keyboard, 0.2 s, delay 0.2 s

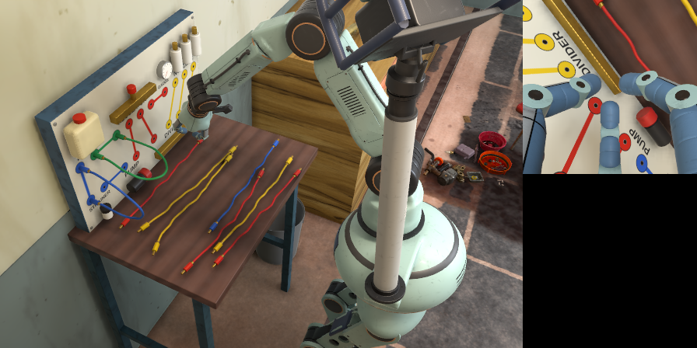R -200 943 1157, -25 85 47, -24 41 -88, 20, tips 0 -17 147, 16 9 147, -16 9 147. Base. Camera 1948, 0 70 72, 100 -1 0

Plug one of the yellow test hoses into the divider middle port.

> d24 f25 w10 i4 e9 l7
